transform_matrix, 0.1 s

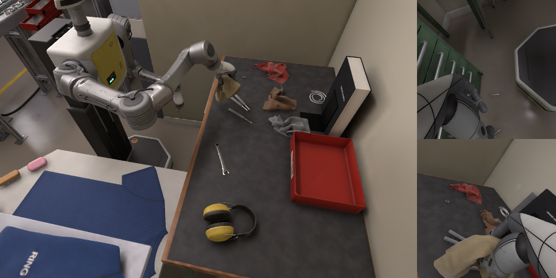R 668 11 1104, 0 0 -100, 81 59 0, 0, tips 19 50 132, 25 60 135, 6 58 134, -11 56 130. L 295 285 643, -26 37 -89, -52 72 45, 13, tips 16 -30 122, 18 -72 123, 7 -47 80, -11 -44 71. Base. Camera 789 -873 1820, -14 61 -78, 98 21 -1
right matrix: -0.589 0.808 0.003 0.668 0.808 0.589 0.001 0.011 -0.001 0.003 -1.000 1.104; gripper: 0.000; thumb: 0.019 0.050 0.132; index: 0.025 0.060 0.135; middle: 0.006 0.058 0.134; ring: -0.011 0.056 0.130
left matrix: -0.810 -0.523 -0.264 0.295 -0.586 0.722 0.367 0.285 -0.001 0.453 -0.892 0.643; gripper: 0.013; thumb: 0.016 -0.030 0.122; index: 0.018 -0.072 0.123; middle: 0.007 -0.047 0.080; ring: -0.011 -0.044 0.071
base: 0.000 0.000 0.000

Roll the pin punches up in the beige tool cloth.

right matrix: -0.589 0.808 -0.002 0.672 0.808 0.589 0.002 0.010 0.003 -0.001 -1.000 1.102; thumb: 0.020 0.064 0.126; index: 0.023 0.049 0.131; middle: 0.006 0.054 0.133
left matrix: -0.810 -0.521 -0.270 0.298 -0.587 0.722 0.367 0.285 0.003 0.456 -0.890 0.642; index: 0.017 -0.072 0.123; ring: -0.010 -0.044 0.071
